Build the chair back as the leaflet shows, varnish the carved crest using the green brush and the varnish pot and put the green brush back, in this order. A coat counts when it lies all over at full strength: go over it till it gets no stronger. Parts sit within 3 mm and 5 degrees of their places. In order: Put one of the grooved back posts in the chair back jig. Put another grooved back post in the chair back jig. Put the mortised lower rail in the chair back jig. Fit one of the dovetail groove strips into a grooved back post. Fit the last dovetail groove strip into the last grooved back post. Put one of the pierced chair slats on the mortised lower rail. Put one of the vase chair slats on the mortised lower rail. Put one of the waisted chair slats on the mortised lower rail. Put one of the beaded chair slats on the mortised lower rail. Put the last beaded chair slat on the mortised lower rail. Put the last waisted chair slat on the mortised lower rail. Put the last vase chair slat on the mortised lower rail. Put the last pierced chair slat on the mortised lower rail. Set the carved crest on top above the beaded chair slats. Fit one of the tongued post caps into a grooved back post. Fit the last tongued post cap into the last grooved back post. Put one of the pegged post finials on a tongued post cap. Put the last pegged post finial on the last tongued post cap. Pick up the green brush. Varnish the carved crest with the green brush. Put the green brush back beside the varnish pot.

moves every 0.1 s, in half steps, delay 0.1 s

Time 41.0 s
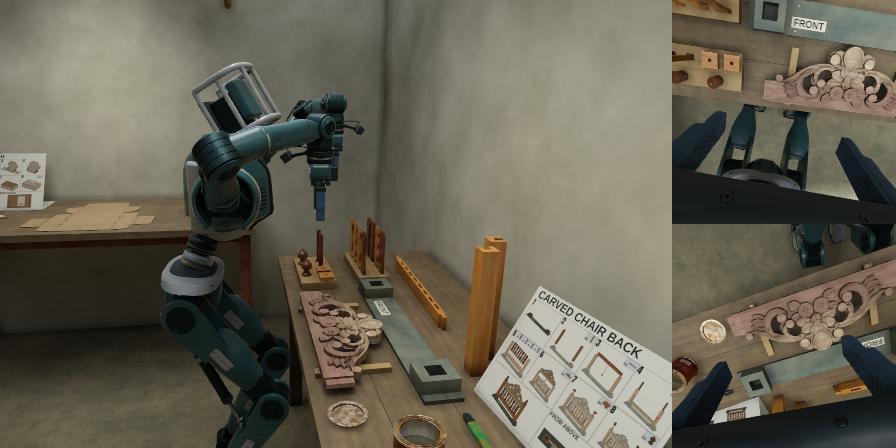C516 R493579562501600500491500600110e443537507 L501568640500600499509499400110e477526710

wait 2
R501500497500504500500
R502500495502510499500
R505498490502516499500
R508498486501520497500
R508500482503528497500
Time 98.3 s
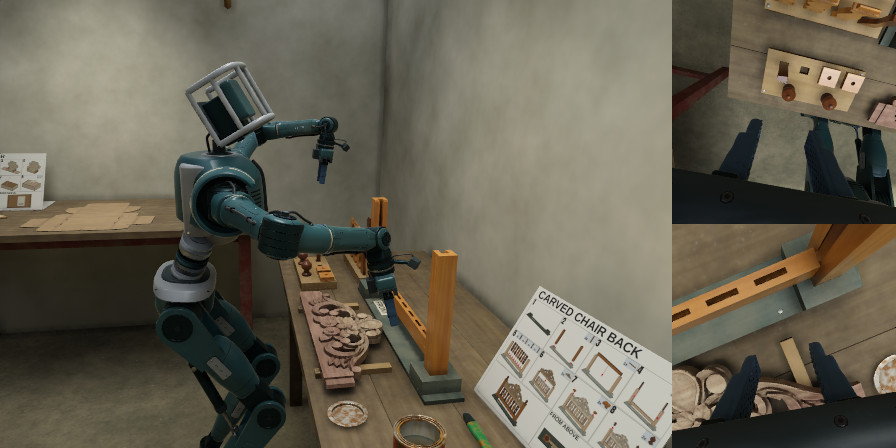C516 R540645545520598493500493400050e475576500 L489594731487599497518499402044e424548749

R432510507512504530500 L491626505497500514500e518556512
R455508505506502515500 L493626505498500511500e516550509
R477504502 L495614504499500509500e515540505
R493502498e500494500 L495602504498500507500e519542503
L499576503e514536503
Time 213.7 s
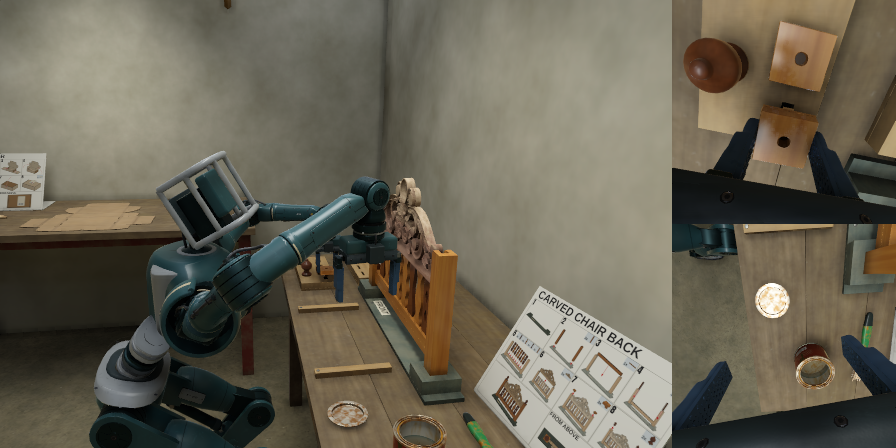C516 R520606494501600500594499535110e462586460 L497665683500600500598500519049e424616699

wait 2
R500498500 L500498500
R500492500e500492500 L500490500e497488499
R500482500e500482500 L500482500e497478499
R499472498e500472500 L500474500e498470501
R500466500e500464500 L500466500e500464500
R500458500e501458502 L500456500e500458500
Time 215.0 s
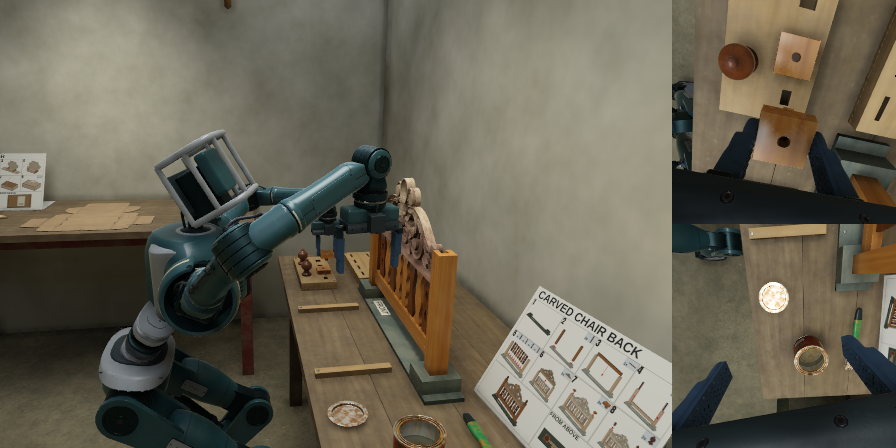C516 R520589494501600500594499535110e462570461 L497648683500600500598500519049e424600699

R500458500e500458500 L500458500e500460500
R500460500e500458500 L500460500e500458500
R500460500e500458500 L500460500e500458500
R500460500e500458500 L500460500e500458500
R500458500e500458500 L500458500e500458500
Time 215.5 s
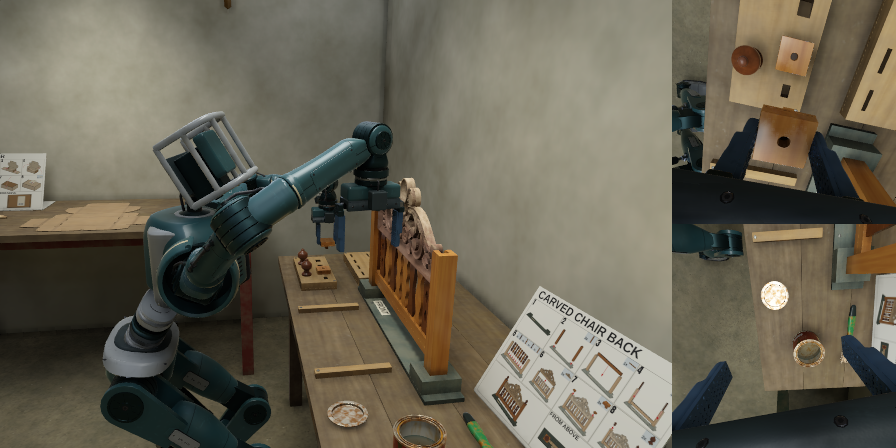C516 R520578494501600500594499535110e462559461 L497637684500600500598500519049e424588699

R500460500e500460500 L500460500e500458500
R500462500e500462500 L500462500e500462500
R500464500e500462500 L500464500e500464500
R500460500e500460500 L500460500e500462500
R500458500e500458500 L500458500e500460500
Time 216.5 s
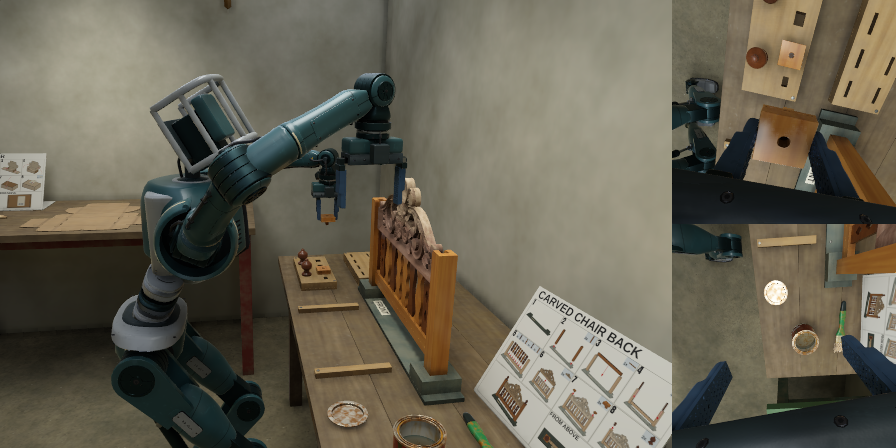C516 R520556494501600500594499535110e462536461 L497614684500600500598500519049e424566699

R500460500e502460499 L500460500e500458500
R500460500e500460500 L500458500e500458500
R500462500e500460500 L499460498e500460500
R500468500e499464496 L499468498e500464500
R500478500e500470494 L500478500e498470501
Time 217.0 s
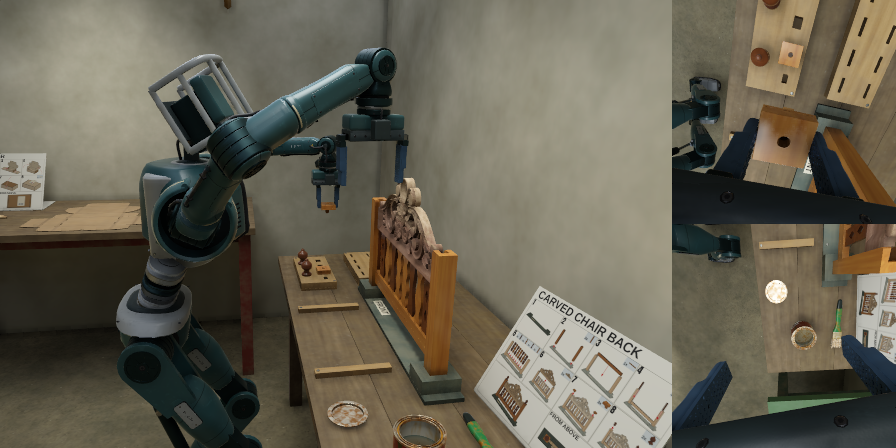C516 R520545494501600500594499535110e462526461 L497603683500600500598500519049e424555699

R500488500e499482496 L501488502e500480500
R500496500
L500498500
hold
hold
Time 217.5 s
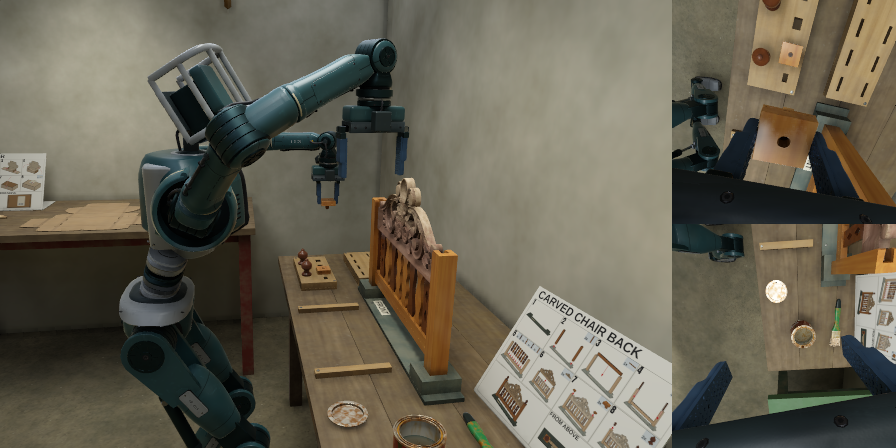C516 R520542494501600500594499535110e462521460 L497601683500600500598500519049e424551699

hold
L511492496500496500500
L522484489500490500500
L530476484500472500500
L536472482500452500500
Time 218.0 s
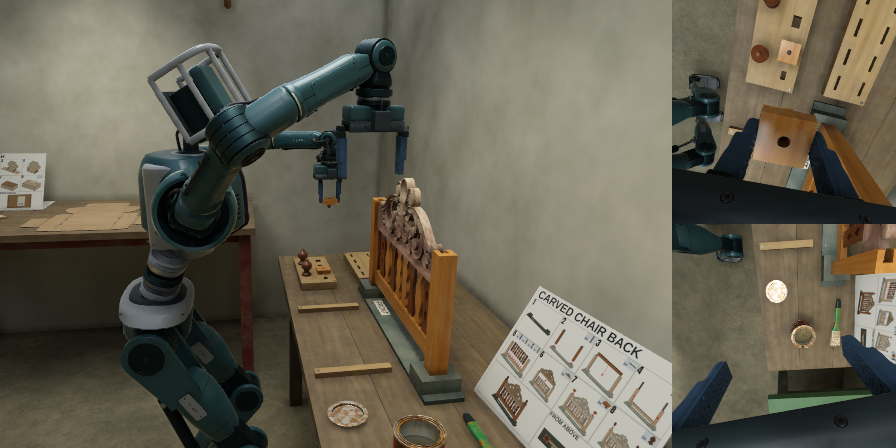C516 R520542494501600500594499535110e462521460 L499599682500600500598500522049e426550698

L536476482500442500500
L532480483500440500500
L527482487499440498500
L525482488501438497500e524480484
L527482487500438500500e525478482
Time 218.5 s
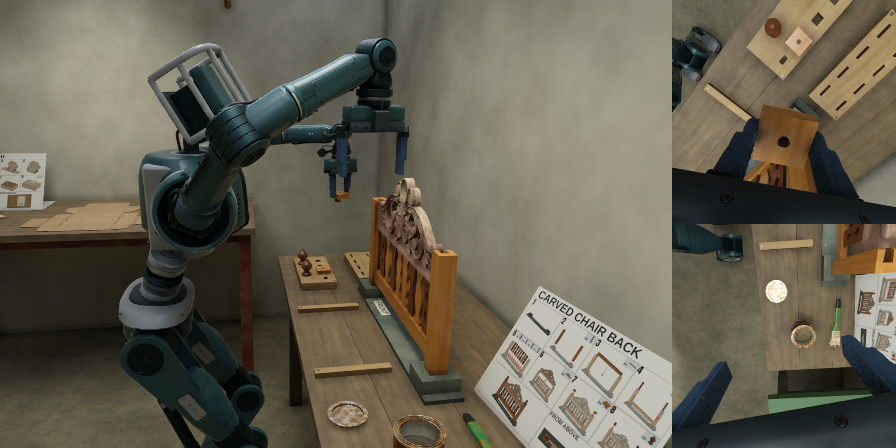C516 R520542494501600500594499535110e462521460 L508593678500600499574500568049e435545694

L529482487500438500500e526478479
L529484487500438500500e526484479
L529484487500438500500
L526484485500440500500
L528484485502438499500
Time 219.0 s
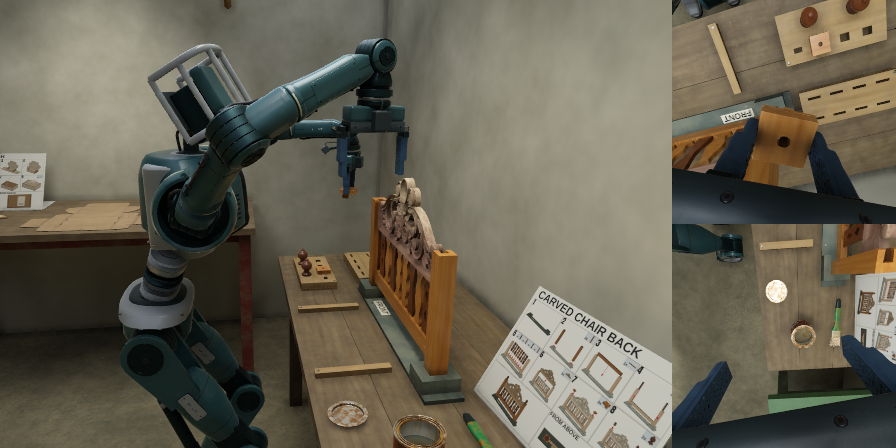C516 R520542494501600500594499535110e462522460 L516588674500600499524501597049e442540688

L529486487502438499500
L529488487500438500500
L527488487499440498500
L529488487499438498500
L529488487500438500500e525484471
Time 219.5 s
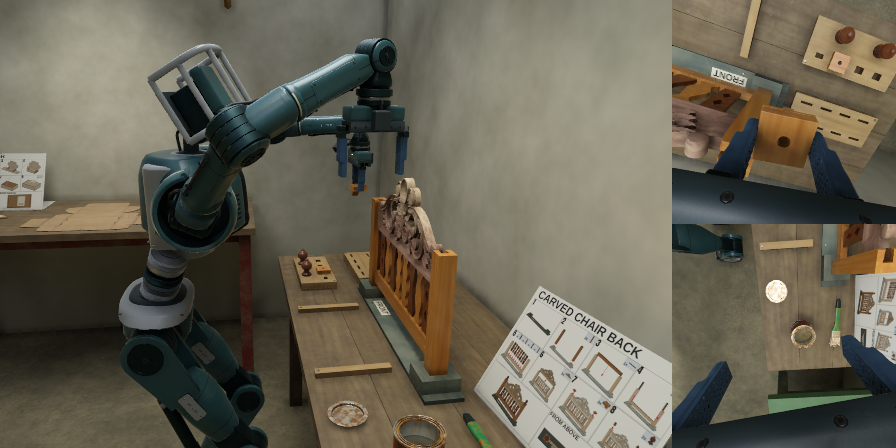C516 R520542494501600500594499535110e462521460 L523584671500600499467501594049e450537682

L527490487500438500500
L528490489500438500500
L526494490500438500500
L526496490500438500500
L525496488500438500500
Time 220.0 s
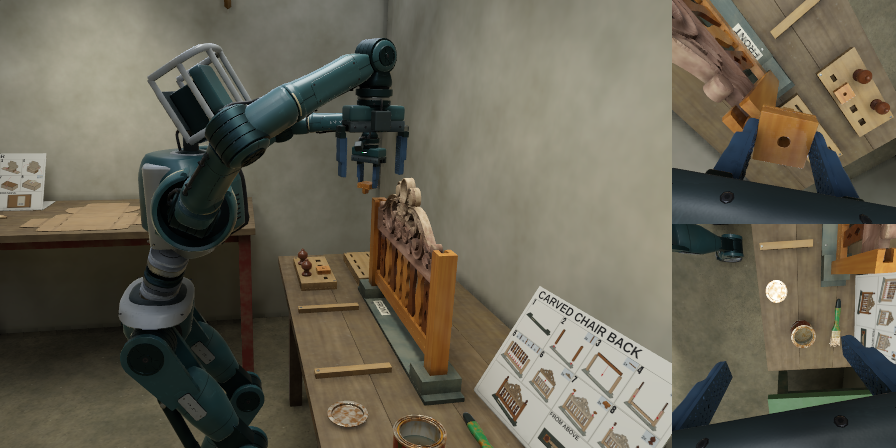C516 R520542494501600500594499535110e462521460 L531582668500600499420501560049e457535675

L525498488500438500500
L524500491502440499500
L524502491500440500500
L522506491500440500500
L519512493500456500500
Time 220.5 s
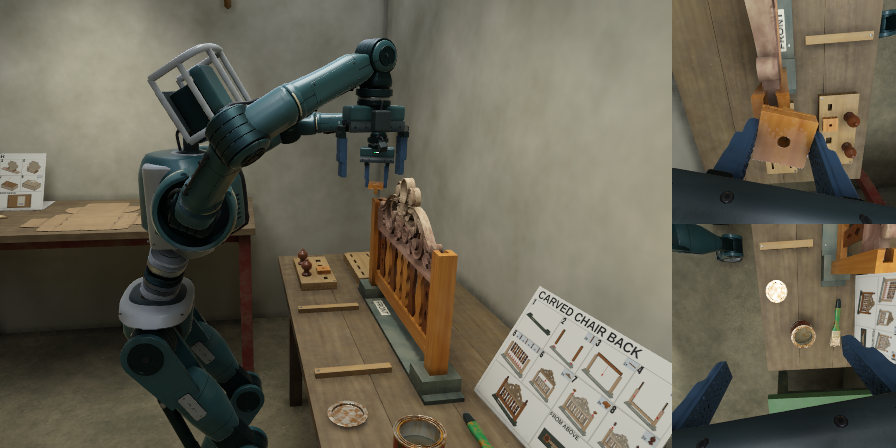C516 R520542494501600500594499535110e462521460 L538581665500600499400500506049e463535668

L513514495500472500500
L506510498500486500500
hold
hold
hold
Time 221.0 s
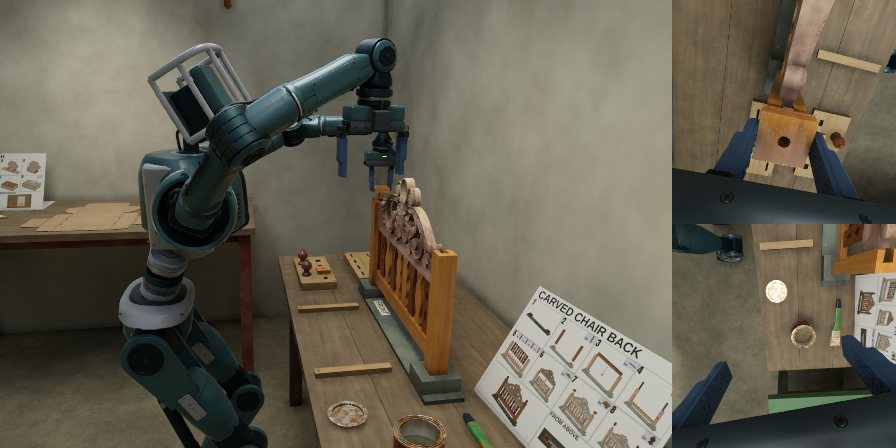C516 R520542494501600500594499535110e462521460 L541584664500600499402500481049e466537665

L501506502
L501514502
L501520502
L500522500
L500522500
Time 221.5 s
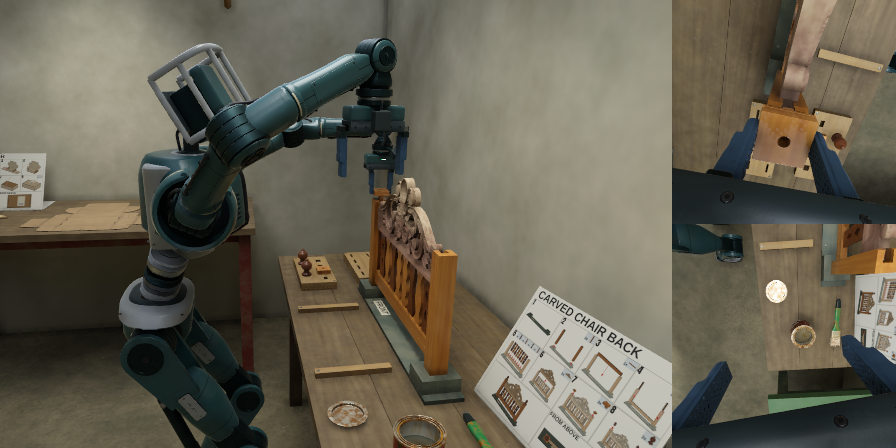C516 R520542494501600500594499535110e462521460 L541587664500600499402500481049e466538666

L500520500
L500512500
hold
hold
L500502500500500500513
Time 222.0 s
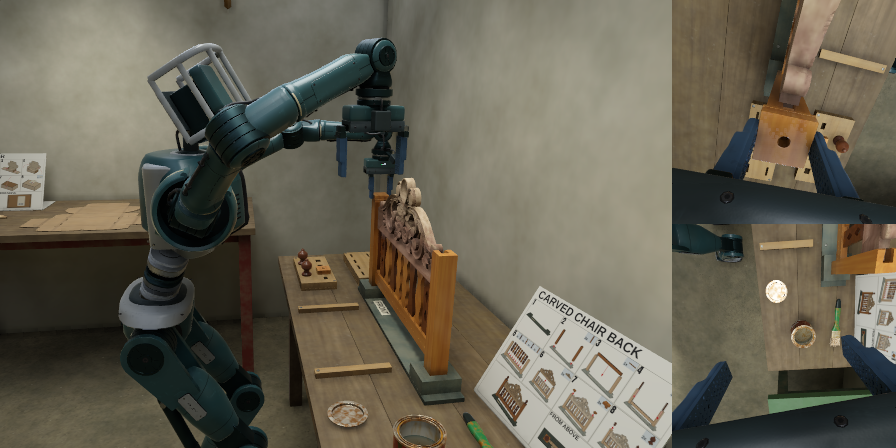C516 R520542494501600500594499535110e462521460 L541590664500600499402500481049e466539667

hold
hold
hold
L500490500
L500476500
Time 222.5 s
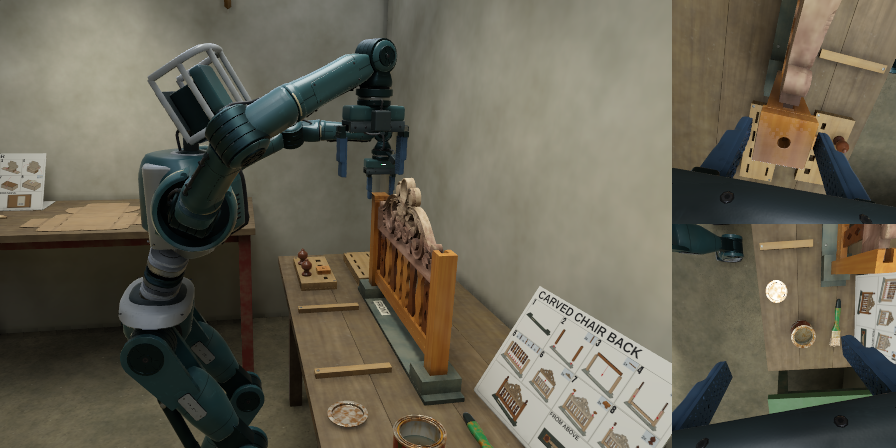C516 R520542494501600500594499535110e462521460 L541591664500600499402500481062e466539667

L499464503
L495460508
L483468522500500500497
L464486544e463482536
L447514562e443488559
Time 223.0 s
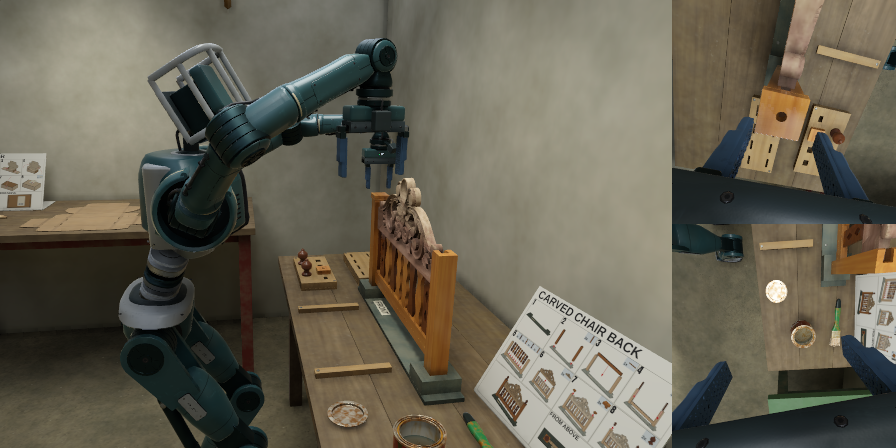C516 R520542494501600500594499535110e462521460 L538582667500600499402500481059e464536667

L435546564e435512577
L435574558e434534579
L436590551
L438600546e440552562
L439604543e444558554
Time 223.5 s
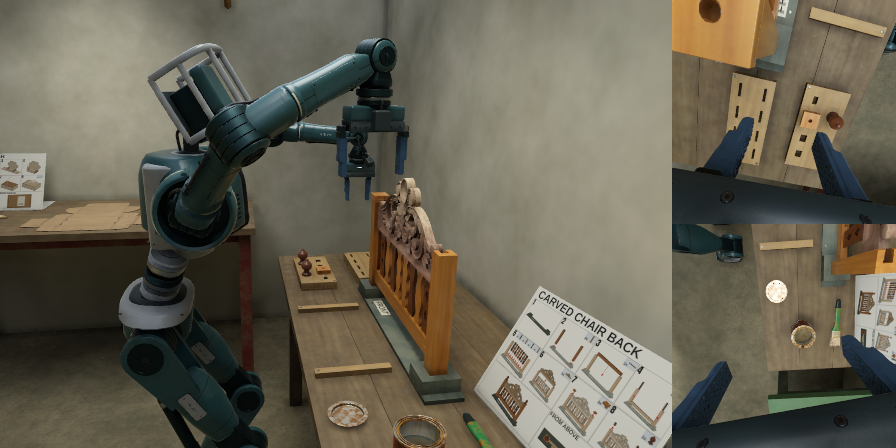C516 R520542494501600500594499535110e462521460 L521599683501600500402501481059e447540685

L442606540
L444606537
L445608536e454556531
L445610536
L447612534
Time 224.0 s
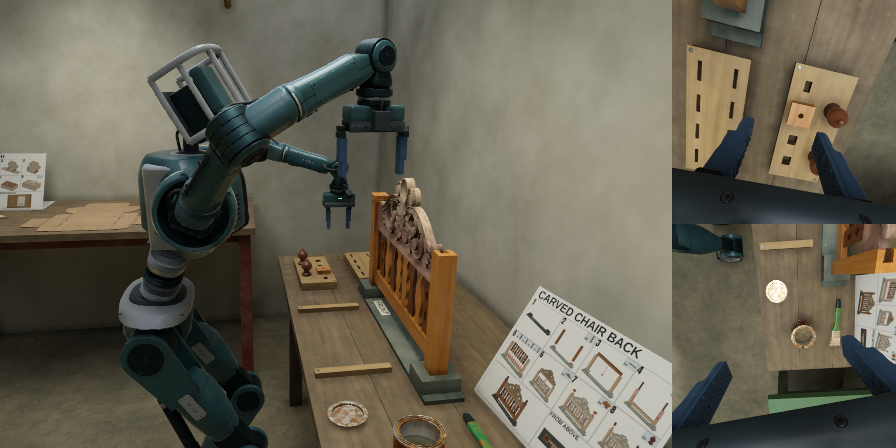C516 R520541494501600500594499535110e462521460 L505629694500600500402500481059e433555697

L451614530500502500500
L460610524
L469608519
L483588511
L491560505
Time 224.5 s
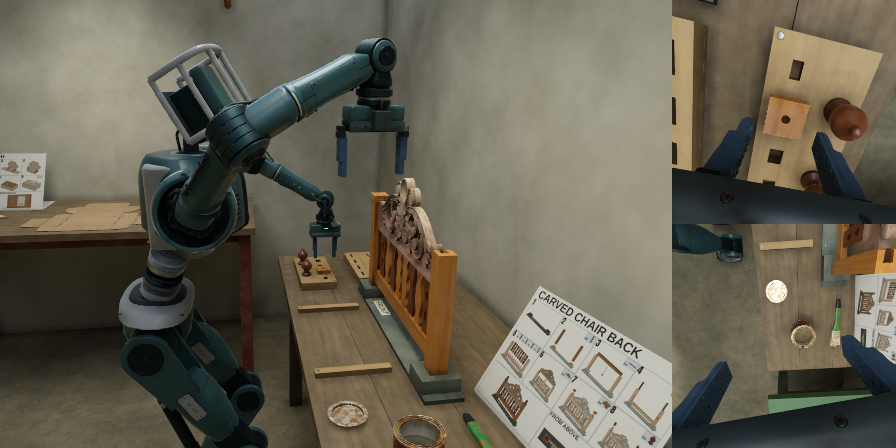C516 R520541494501600500594499535110e462521460 L494659700500600500402500482059e428566700

L498530501
L500512500
hold
hold
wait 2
L500510500
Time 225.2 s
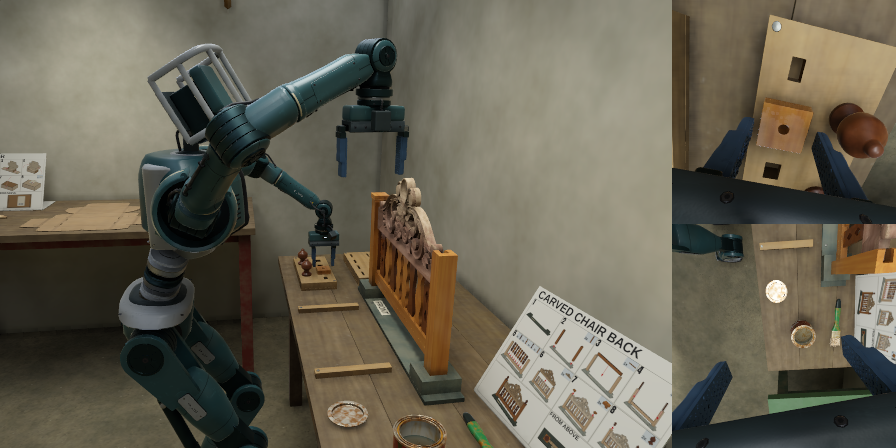C516 R520542494501600500594499535110e462521460 L494665701500600500402500482059e431570699

L500522500
L500528500
L500526500502498499460
L499516498502498499460
L500506500500500500460
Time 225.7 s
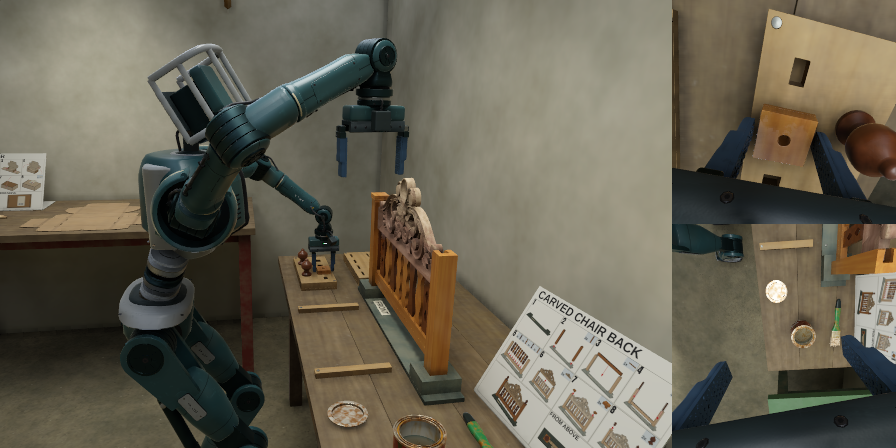C516 R520542494501600500594499535110e462521460 L493671701500600501402500481053e433572698

L500500500500500500460
L500500500500500500490
L500500500500500500490
L501498502500500500490
L500486500
L502470499
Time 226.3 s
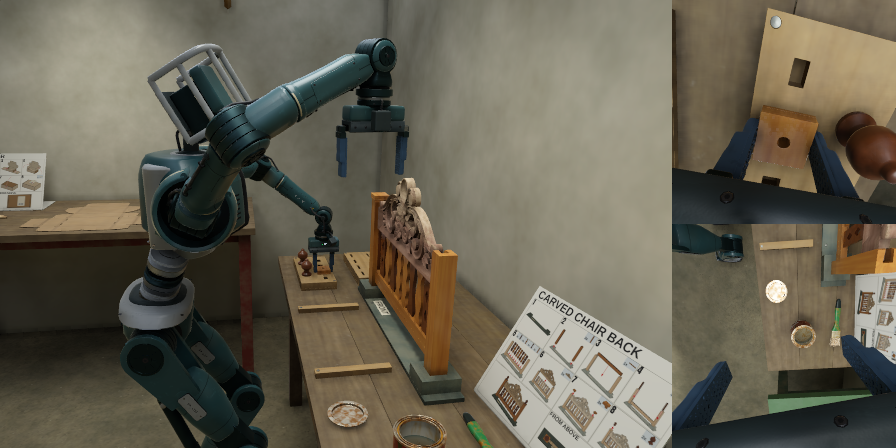C516 R520542494501600500594499535110e462521460 L493671701500600501402500481049e433572698

L503454497
L504440488
L512428465
L522420440
L529420420
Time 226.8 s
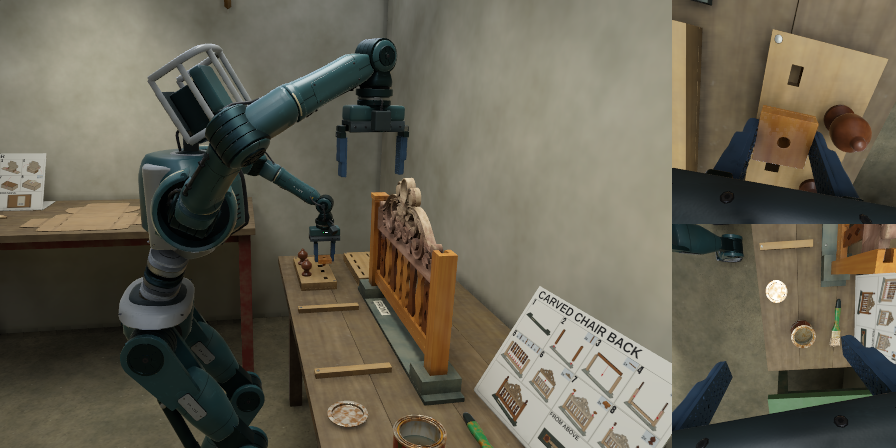C516 R520541494501600500594499535110e462521460 L495658697501600501402501481049e429567700

L531426409
L529430405
L527432404
L525432400e541468480
L523434399e547462473
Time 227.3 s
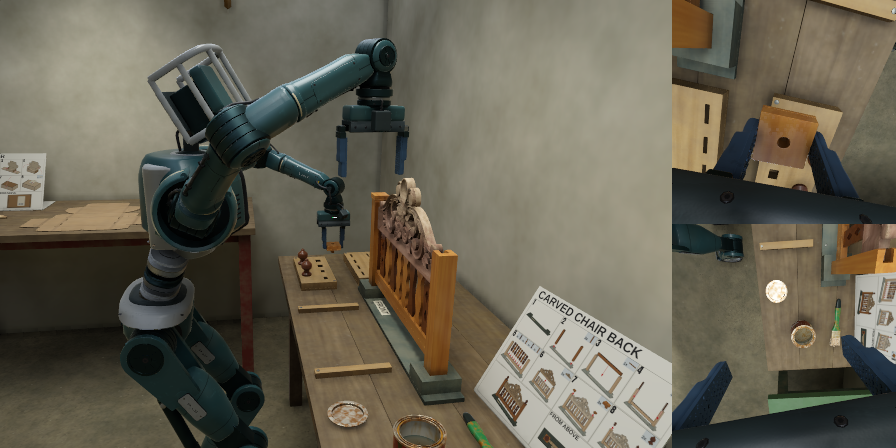C516 R520542494501600500594499535110e462521460 L503637673501600501402501481049e436560697

L525434398e552462467
L523436399498500501500e554464462
L525434398
L525436398
L525436398
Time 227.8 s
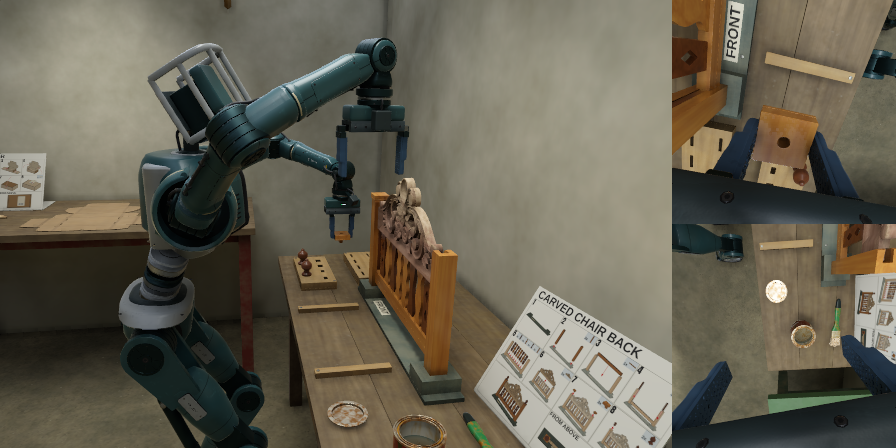C516 R520541494501600500594499535110e462521460 L510619645500600500402500481049e450550687

L525436398
L525438400
L525438398
L524438396
L524436396
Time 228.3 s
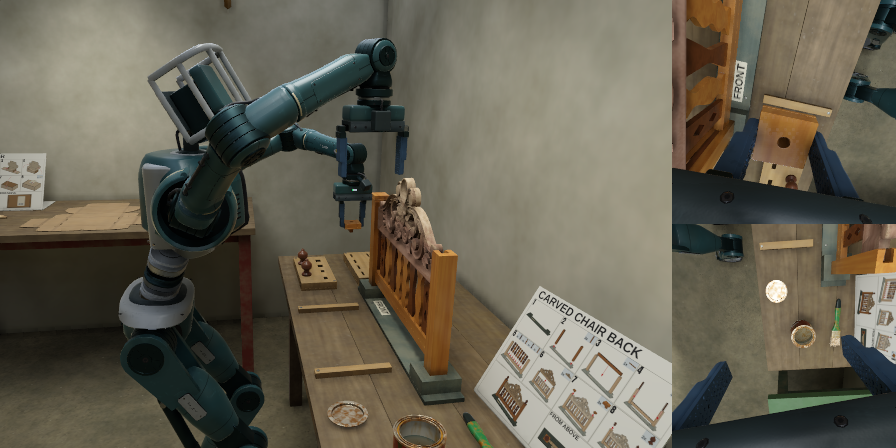C516 R520542494501600500594499535110e462521460 L517602617500600500402500481049e464541670

L526438397
L526438397
L524438396
L523440399
L523446405
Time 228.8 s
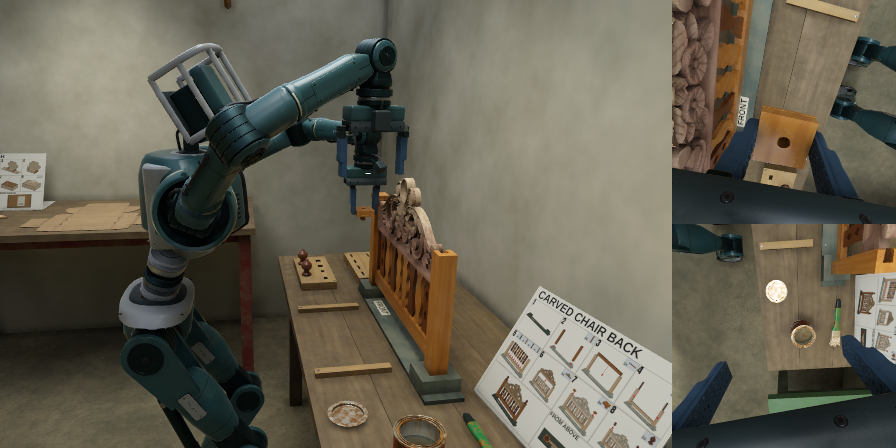C516 R520542494501600500594499535110e462521460 L524584589500600499402500482049e474534645

L521450417
L515464440
L508480465
L505490485499500498500
hold
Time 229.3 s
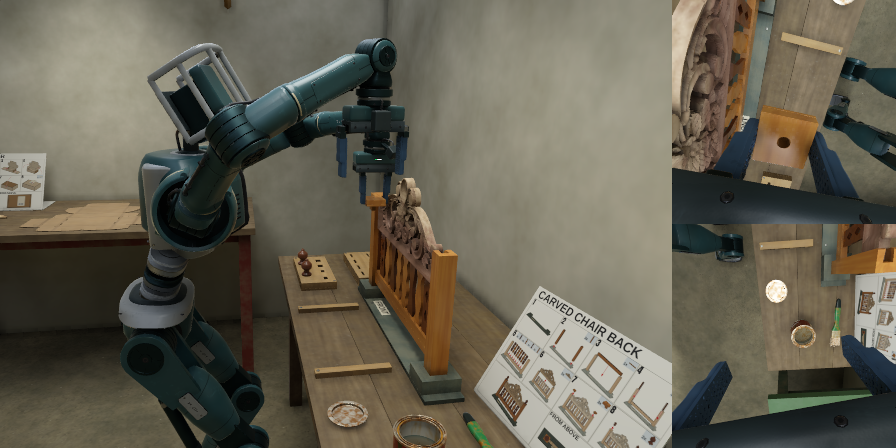C516 R520542494501600500594499535110e462521460 L529573570500600499402500482049e476532621

L500500500
hold
hold
B502497500
B505492500
B508486500
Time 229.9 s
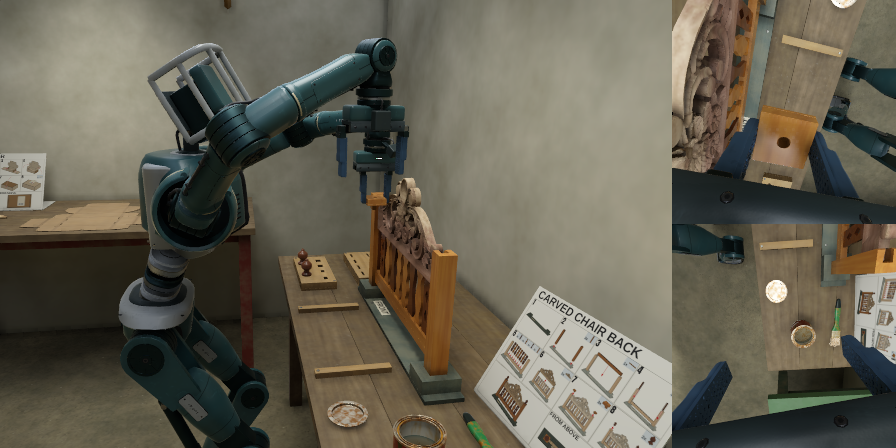C516 R520541494501600500594499535110e462521460 L529572569501600499402500482049e476532620

B511481500
B514476499
B517472499
B518469500
B519466500
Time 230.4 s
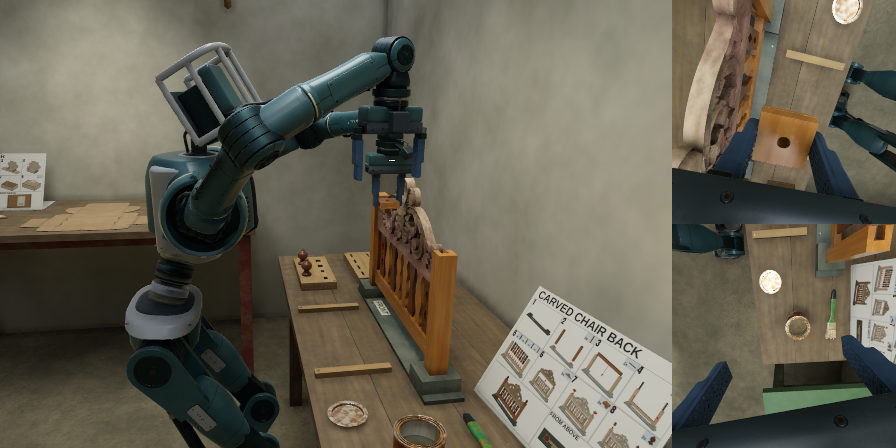C516 R528541484501600500594499534110e471521450 L538572559501600499402500482049e485532611

B520465499
B521464499
B521464500
B521465500
B519468499
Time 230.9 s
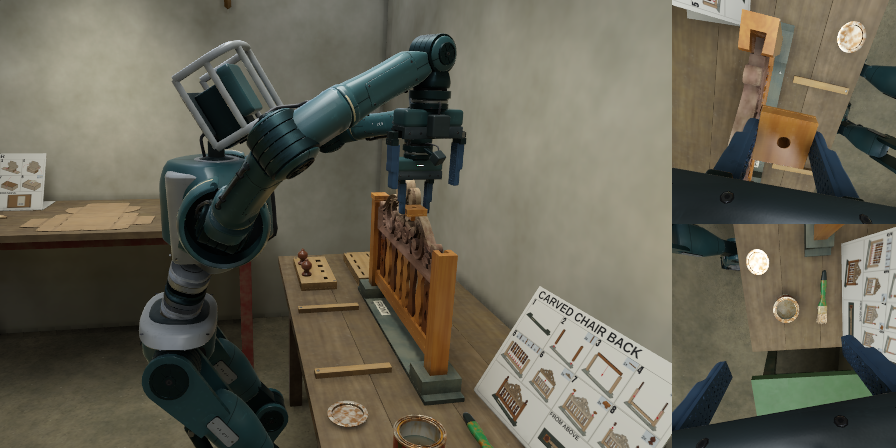C516 R543542467501600500594499534110e485521433 L552573542500600499402500482049e499532594

B517471499
B515474500
B513478500
B510483500
B507488500
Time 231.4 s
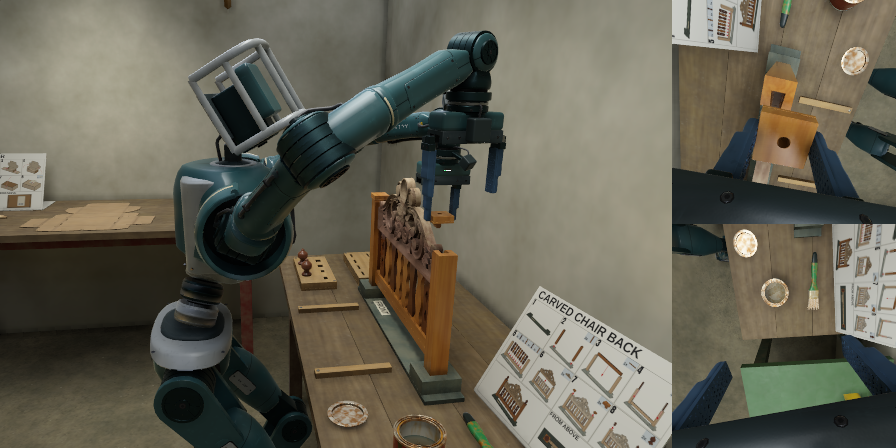C516 R554542453501600501594499534110e496521419 L564573528500600499402500482049e511532580

B503494500
hold
hold
hold
hold
